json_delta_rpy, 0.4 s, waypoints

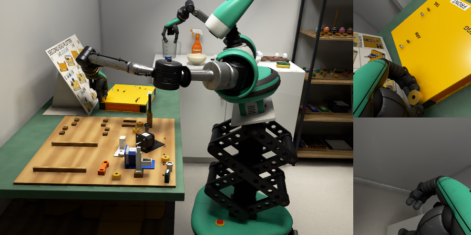R 475 -417 1052, 0 0 -100, 98 -20 0, 40, tips 15 19 125, 23 74 126, 6 74 125, -10 40 66, -22 39 60. L 623 258 908, -1 1 -100, -10 99 1, 21, tips 16 -29 124, 24 -65 125, 7 -65 124, -11 -43 56, -22 -42 51. Base. Camera 64 1509 1378, 17 -91 -38, -98 -20 3

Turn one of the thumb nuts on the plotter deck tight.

{"right": {"position": {"x": 0.3, "y": -0.5, "z": -0.1}, "grip": 0.42, "thumb": {"thumb_x": 0.3, "thumb_y": 0.3, "thumb_z": -0.1}, "index": {"index_x": 0.0, "index_y": 0.2, "index_z": 0.0}, "middle": {"middle_x": 0.0, "middle_y": 0.1, "middle_z": 0.0}, "ring": {"ring_x": -0.8, "ring_y": -0.5, "ring_z": 0.0}, "little": {"little_x": 0.2, "little_y": 0.0, "little_z": 0.1}}, "left": {"position": {"x": -0.8, "y": 0.3, "z": 0.7}, "rotation": {"roll": -0.3, "pitch": -0.5, "yaw": 50.5}, "grip": 0.22, "thumb": {"thumb_x": 0.6, "thumb_y": 0.9, "thumb_z": -0.1}, "index": {"index_x": -0.1, "index_y": -0.5, "index_z": 0.9}, "middle": {"middle_x": -0.1, "middle_y": 1.3, "middle_z": -0.6}, "ring": {"ring_x": -0.2, "ring_y": -0.3, "ring_z": -0.1}, "little": {"little_x": 0.6, "little_y": 0.5, "little_z": 0.4}}, "base": {"forward": 0.0, "left": -0.1, "turn_left": 0.0}}
